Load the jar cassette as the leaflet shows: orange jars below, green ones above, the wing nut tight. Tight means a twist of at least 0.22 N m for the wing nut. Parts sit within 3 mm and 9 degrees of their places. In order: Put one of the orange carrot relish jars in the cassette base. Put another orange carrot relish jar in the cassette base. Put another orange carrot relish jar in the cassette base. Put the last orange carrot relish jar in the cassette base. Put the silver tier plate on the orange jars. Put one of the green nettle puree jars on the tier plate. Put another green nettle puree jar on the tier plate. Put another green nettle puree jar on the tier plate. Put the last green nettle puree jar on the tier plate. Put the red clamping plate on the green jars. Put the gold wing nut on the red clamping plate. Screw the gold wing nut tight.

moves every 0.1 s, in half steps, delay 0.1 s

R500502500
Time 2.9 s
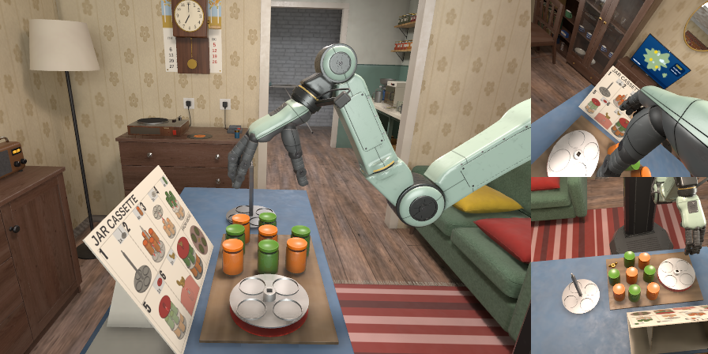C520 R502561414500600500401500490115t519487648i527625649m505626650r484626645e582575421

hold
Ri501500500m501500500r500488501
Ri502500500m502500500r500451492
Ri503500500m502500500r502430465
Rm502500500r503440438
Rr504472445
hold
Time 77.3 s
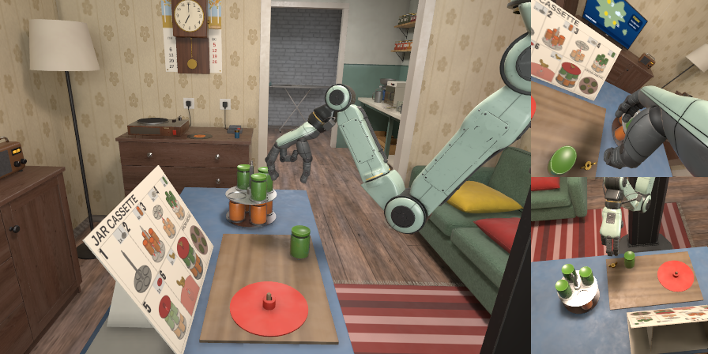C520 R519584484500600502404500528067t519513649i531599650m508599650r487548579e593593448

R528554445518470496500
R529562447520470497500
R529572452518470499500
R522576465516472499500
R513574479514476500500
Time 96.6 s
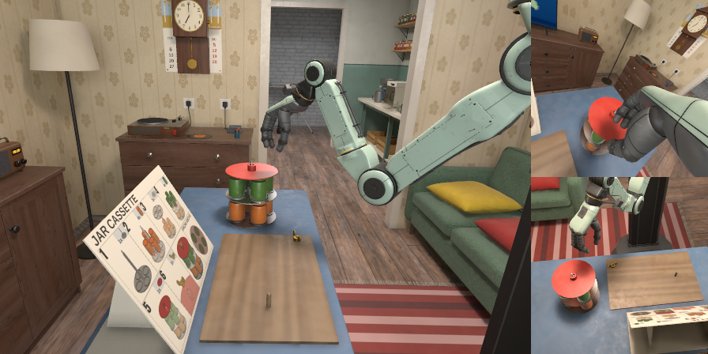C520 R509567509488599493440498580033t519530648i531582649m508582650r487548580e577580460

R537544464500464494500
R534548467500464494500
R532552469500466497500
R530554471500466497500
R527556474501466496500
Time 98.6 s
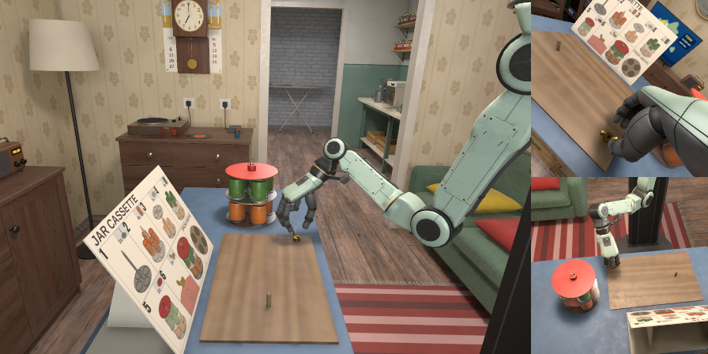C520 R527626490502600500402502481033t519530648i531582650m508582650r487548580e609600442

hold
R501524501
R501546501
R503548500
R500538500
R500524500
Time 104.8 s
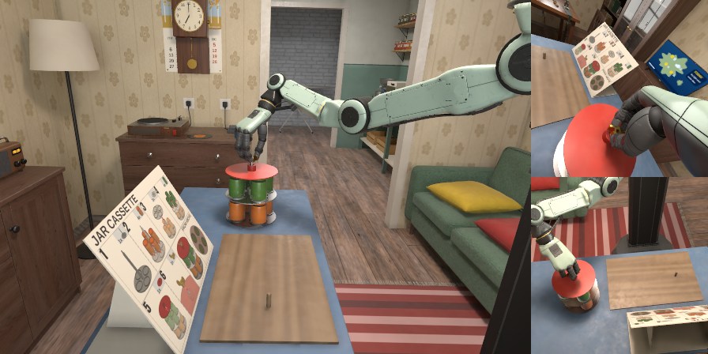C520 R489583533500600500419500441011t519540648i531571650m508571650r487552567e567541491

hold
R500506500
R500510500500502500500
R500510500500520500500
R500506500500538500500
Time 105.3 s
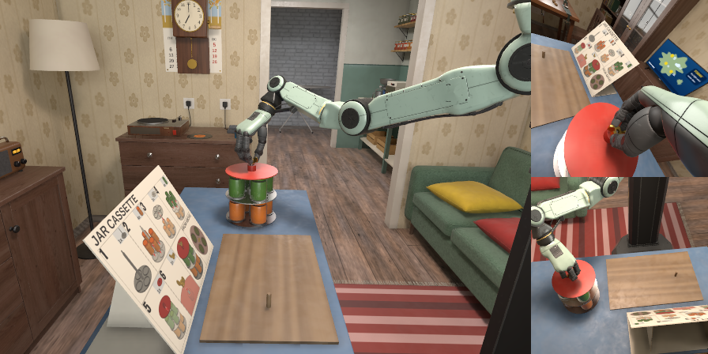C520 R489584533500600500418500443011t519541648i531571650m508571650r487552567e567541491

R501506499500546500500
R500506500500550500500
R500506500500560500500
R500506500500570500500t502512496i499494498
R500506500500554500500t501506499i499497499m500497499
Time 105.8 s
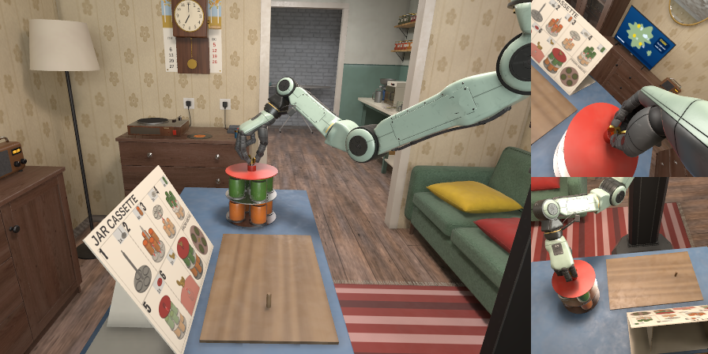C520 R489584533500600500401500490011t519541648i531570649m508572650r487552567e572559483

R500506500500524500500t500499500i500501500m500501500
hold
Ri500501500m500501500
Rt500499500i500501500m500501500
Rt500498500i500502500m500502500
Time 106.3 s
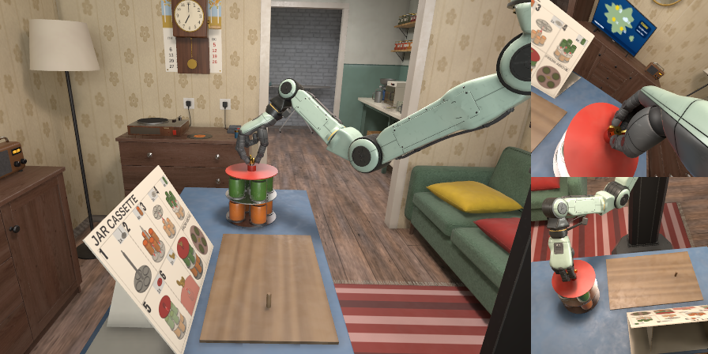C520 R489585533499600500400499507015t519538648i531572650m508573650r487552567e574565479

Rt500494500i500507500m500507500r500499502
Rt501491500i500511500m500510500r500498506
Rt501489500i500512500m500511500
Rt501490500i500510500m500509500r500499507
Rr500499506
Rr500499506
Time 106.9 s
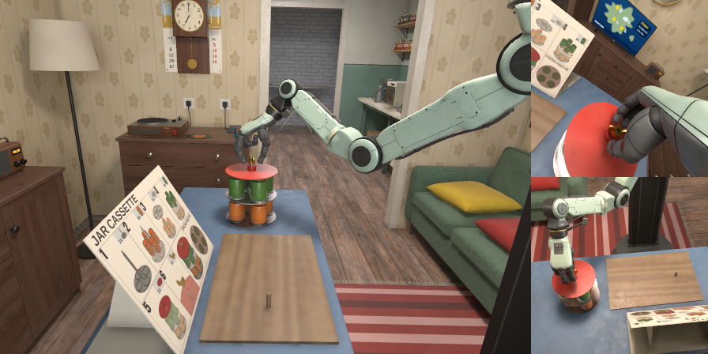C520 R489585533500600500400500507040t519527648i531586650m508586650r487550574e574565479

hold
hold
hold
R479492473514496497500
R457486453527494496500
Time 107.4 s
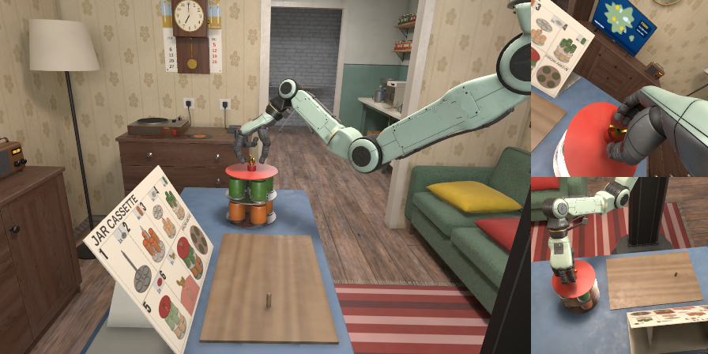C520 R489585533500600501400500507046t520523648i531588650m508588650r487549580e574565479

R444490462525494498500
R444498491517492500500
R454500522507492502500
R471502542501494501500t500504500
R498502549501494501500
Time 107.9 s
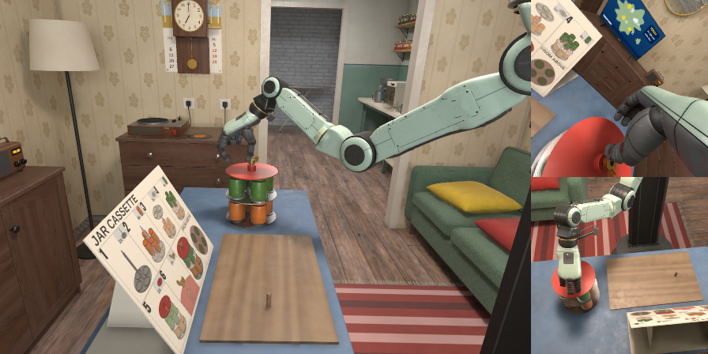C520 R475583532501599517400501500048t522521649i531588650m508589650r487549580e565560475

R523502544501492501500t497504500
R543502528500492500500t496501500
R555502505500494500500t495499500
R550506480500494500500t496496500
R535506455499492501500t499495501
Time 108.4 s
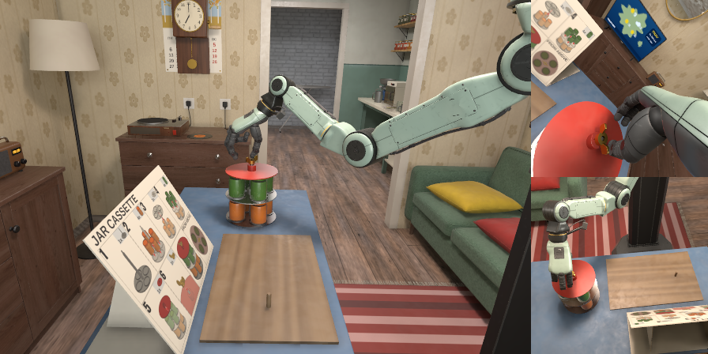C520 R484582537499598518400500494041t518528648i531588650m508589650r487549580e569561479

R506504446500492500500t501495501
R481504449499494499500t502496501
R459504467499494499500t504498500
R448504492499492499500
R453502518499492499500t504503500
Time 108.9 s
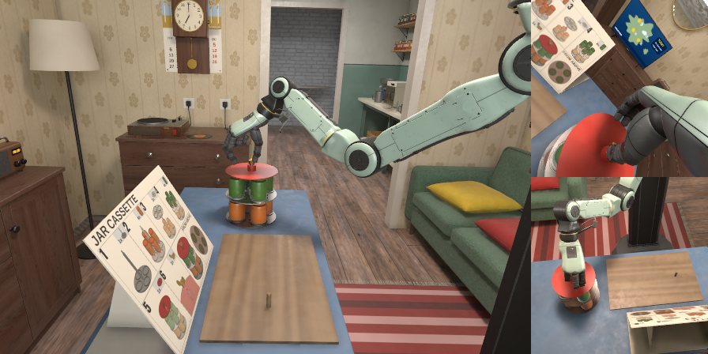C520 R479583526498598517401501486052t519517649i531588650m508589650r487549580e568563474

R468502539500494500500t502506499
R496502551500494503500t498506499
R522502548500494503500t496505499
R545502532501492501500
R556502509501492501500t495499500
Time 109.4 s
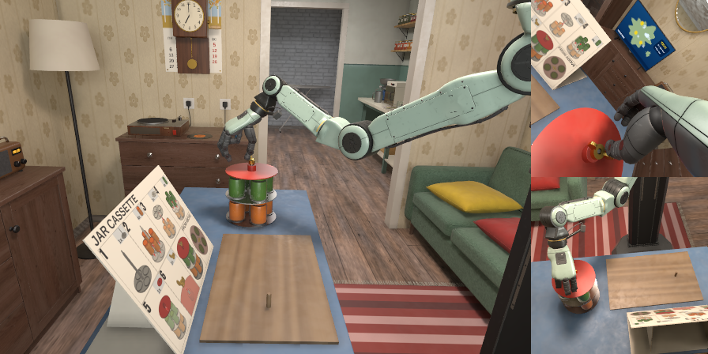C520 R478583536497599517402500481042t523528648i531588650m508589650r487549580e566556480

R550506480500494500500t496496501
R535506455500494500500t498495501
R508506445500492500500t500495501
R481504449499492499500t502496500
R461504468499494499500t504499500
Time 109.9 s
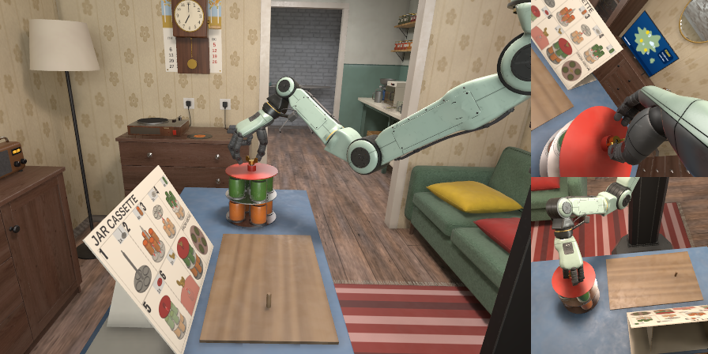C520 R485583527495598517404500473048t515521649i531588650m508589650r487549580e571565476

R449502491499494499500
R454502516499494499500t504504500
R467500538501494501500t501506500
R495502549501492501500t498506499
R520502550501492501500
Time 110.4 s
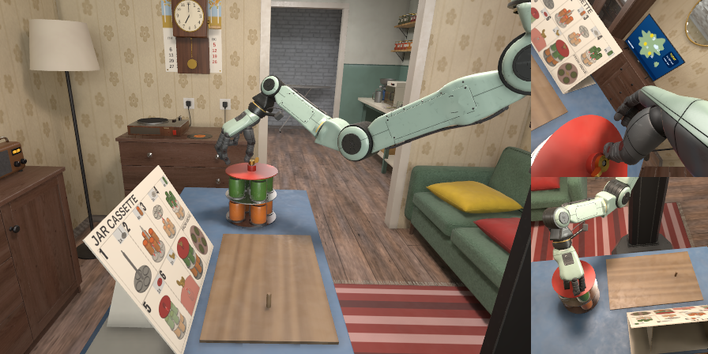C520 R476583530495599516405501468046t524523649i531588650m508589650r487549580e565556479

R543502533500494503500t495501500
R555504511500492503500t494498500
R553506482500492500500t496496501
R536506460499494499500t498495501
R511504448499494499500t501495501
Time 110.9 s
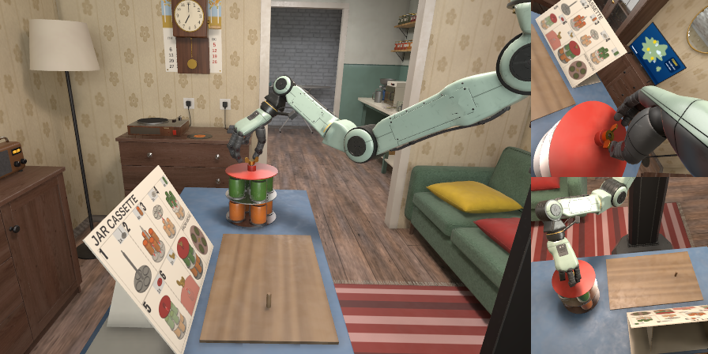C520 R486583532493598516408500462043t516527648i531588650m508589650r487549580e571559482

R485504447500492497500t503496500
R462504464501492499500t504499500
R449502488500494500500t504501500
R452502516499494501500t503504500
R465502539499492501500t500506499
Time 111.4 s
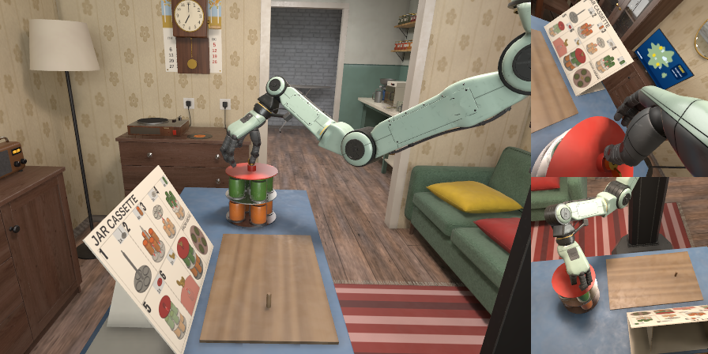C520 R478584525493598516410500456050t522519649i531588650m508589650r487549580e566557479

R494502551500492500500t498506499
R519502551501494501500t496504499
R542502535501494501500t495501500
R556502512500494500500t495498501
R553504482500492500500t497495501
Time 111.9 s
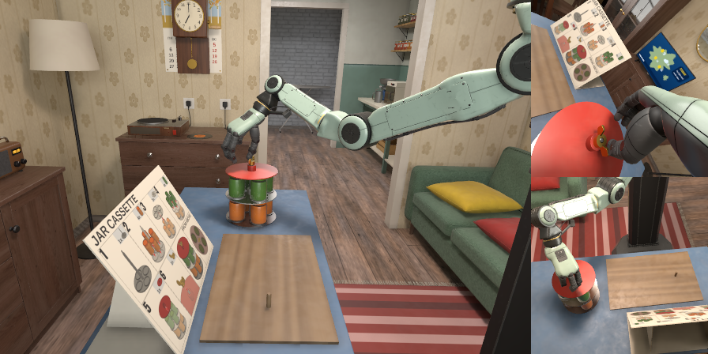C520 R483583534492598515413500450041t518528648i531588650m508589650r487549580e568552485

R537506461500492500500
R511506448500494500500t502496501
R485504447499494499500t503497500
R464504463499492499500t504499500
R451502487499492499500t504502500
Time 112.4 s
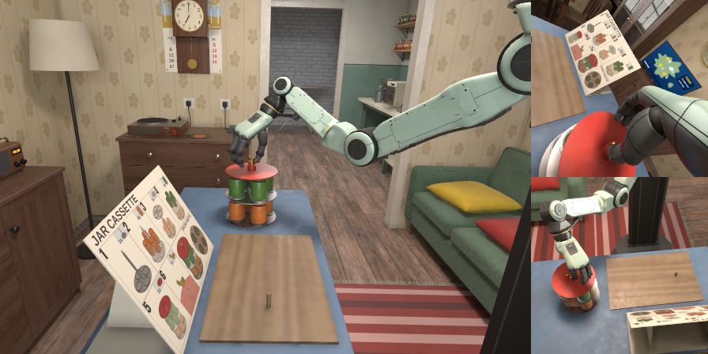C520 R484584523490598515417500444051t518518649i531588650m508589650r487549580e569559480

R453502515499494499500t503505500
R464502538501494501500t499506500
R491502548501492501500t497506499
R518502550499492501500t495503499
R539502537496494499500t494500499
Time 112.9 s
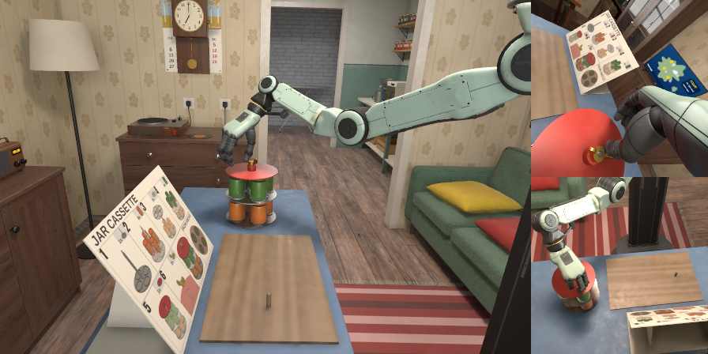C520 R478584530490599514421501439042t523527648i531588650m508589650r487549580e564547485

R553502518492494494500t495497500
R550502491485494487500t497494501
R537504472480494483500t500494501
R519502476486496488500t502495501
R506502489494498494500t504497501
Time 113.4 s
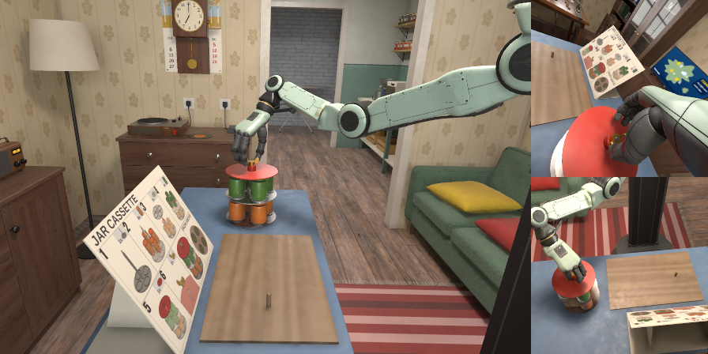C520 R489584529499600501424500435046t515523648i531588650m508589650r487549580e566543489

hold
Rt504500500
R500502500t503502500i500499500m500498500
R500502503t502503500i500496501m500495500
R501502507t501502500i500492500m500491500
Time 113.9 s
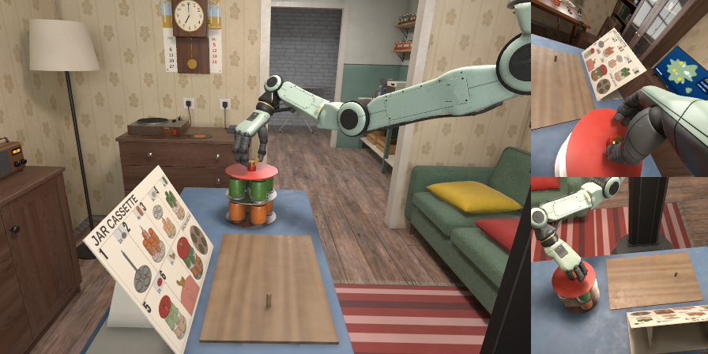C520 R489584529500600500425500434048t518521649i531588650m508588650r487549580e566542490

R501500510i500494500m500495500
R503500511i500494500m500495500
R503502511t501506499i500498499m500499499
R501504510500502500500t501516497i499494498m500494498r500500498
R500502506500506500500t500504500i500498500m500498500r500499500
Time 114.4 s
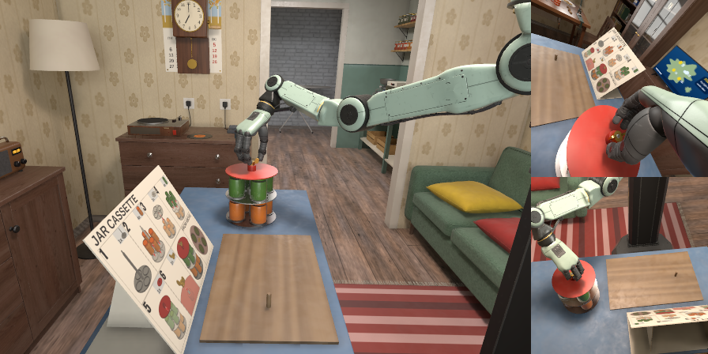C520 R490584531500600500425500434035t520525649i531579649m508579649r487549580e566539491

R500500503500514500500t500502501
R500502500500528500500t499500501r500500501
R499504499500542500500t500504500
R499504499501550501500t501509498i499496499m500496499r500501499
R499504499501560501500t501510498i499495499m500494498r500500496
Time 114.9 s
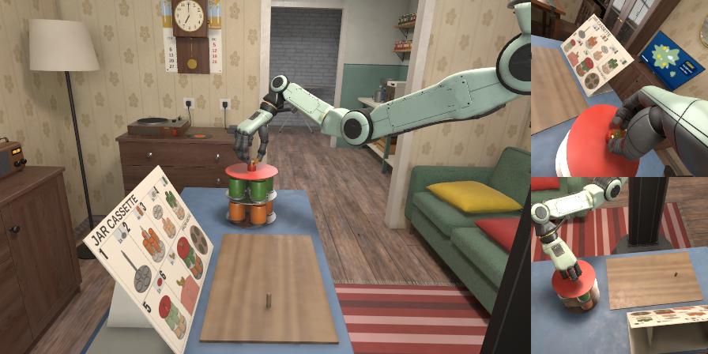C520 R490584532500600500410500456026t519532649i531577650m508578650r487548580e569548489

R496504499500566500500t501507498m500495498
R496502499500568500500i500497499m500495498r500500496
R496502499500566500500t500501500i500499500m500496500r500500497
R497502500500564500500t500500501m500497500r500500497
R497502500501562499500t500500501i500501501r500500497
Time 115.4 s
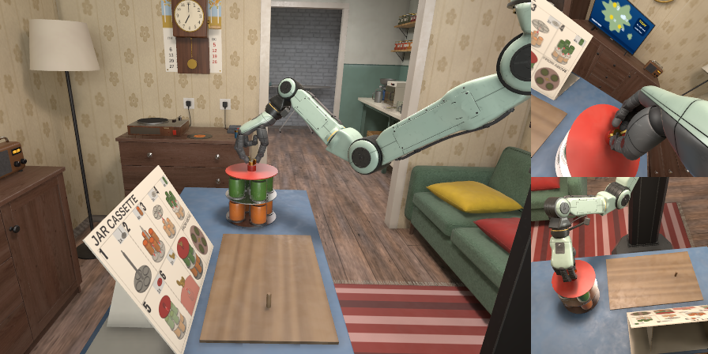C520 R489584532500600499401500516017t519537647i530572649m509575650r487549574e573565478

R497502500501560499500t501499500m499498499r500501498
R499504501501560499500t501499500
R499504501501558499500t502499500i500501500r500501501
R499502501501556499500m500498499r500500503
R499502501500556500500t502499500m500498500r500499504
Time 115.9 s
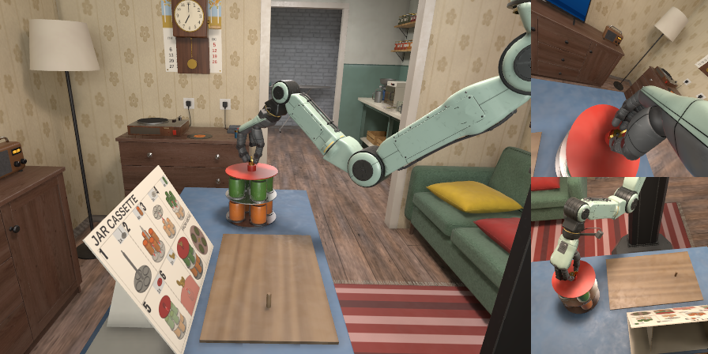C520 R488584532500600500430500571021t519535648i530574649m508576650r487550573e571571467

R500502503500554500500
R501502501501552499500r500500502
R501504501501552499500i500501500m499498499r500500502
R501504501501550499500t501500500
R501504501500548497500
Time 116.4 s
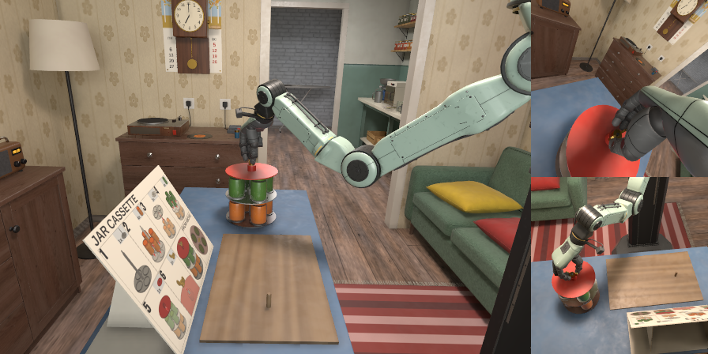C520 R487584532499600500468500595023t518533648i530574649m509577650r487549577e566569463

R503502503500546497500r500500501
R504504501500544500500t503501500
R504504501500544500500t504502500
R504504501500540497500i500499500r500500499
R506504500500524497500t505503500m499496499
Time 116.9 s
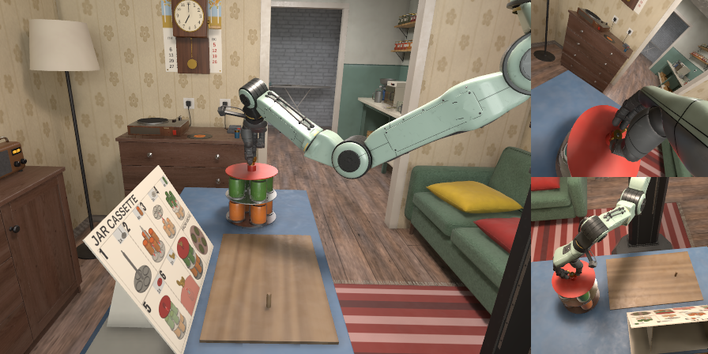C520 R487584533499600500509500600025t516532648i530575649m509578650r487549578e558563462

Rr500500498
hold
Rt505503500
R506504500499506499500t504502500i500501500m499496499
R504504501499528499500r500500501
R504504501499548499500m499497499
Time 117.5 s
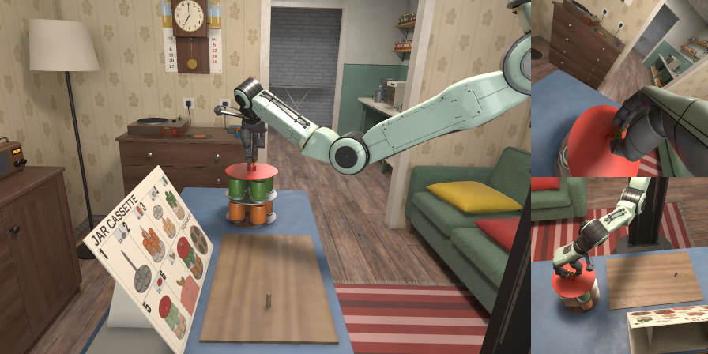C520 R487584533500600501519499598025t516532648i530574649m509578651r487549576e555558462

R506504500499552499500
R504504499500544500500i500502500m499499499r500500501
R506504497500526500500t506502500
Rm498499499r500500501
Rt507504500m498497499
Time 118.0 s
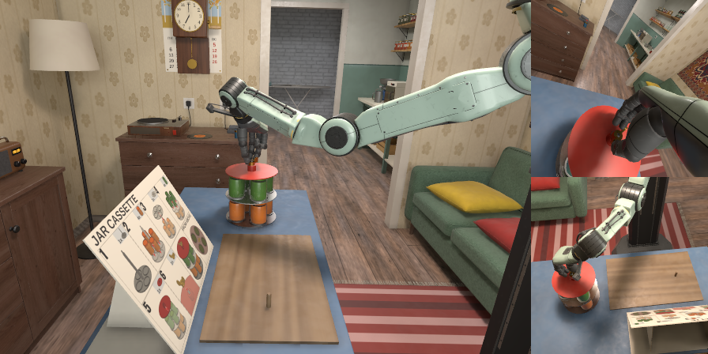C520 R487584534500600501550499586027t512531648i530576649m510579651r487549577e549548464

Rt507506500i500499500r500500498
R506504497499498499500t507507500i500498500m498496499r500500497
R506502497499486499500t507504500i500501500m499498499r500500499
R507496499497476500500t507502500i500503500m499499499r500500502
R506478500497484500500t506496500i501508500m499504499r500500504
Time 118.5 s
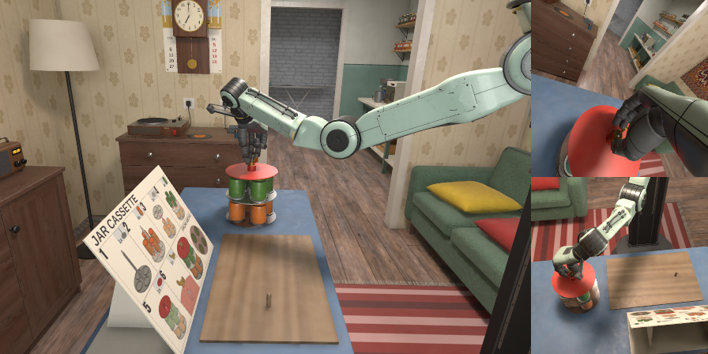C520 R487584534500600501541499591027t515532649i530577649m510580651r487549576e551552463

R507454502499494501500t505500500i501503500m499500499
R513436502503494509500t504497500i500504500m498502499
R521436502507492516500t501495500i500506500m499505500
R534442503507490518500t500491500i500509500m499509500
R542450506505488520500t499489500i500511500m500511500
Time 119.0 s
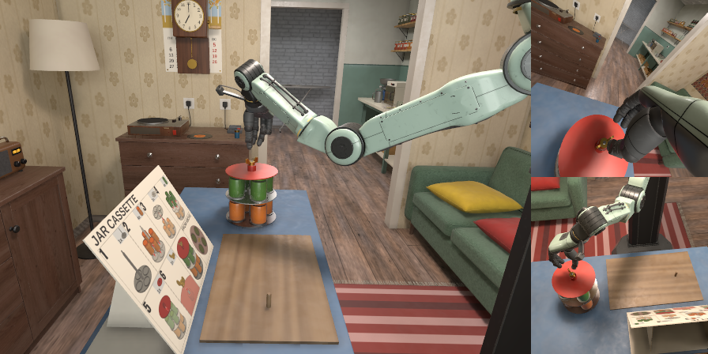C520 R491569534491600504535500594038t520527649i531585649m508585650r487549579e553555464

R549456508507488521500t499489500i500511500m500511500
R558462505507488524500t500489500i500511500m500511500
R566470502505488526500t500489500i500511500m500511500
R574482498505486526500t500488500i500511500m500511500
R579494496505486526500t500488500i500511500m500511500
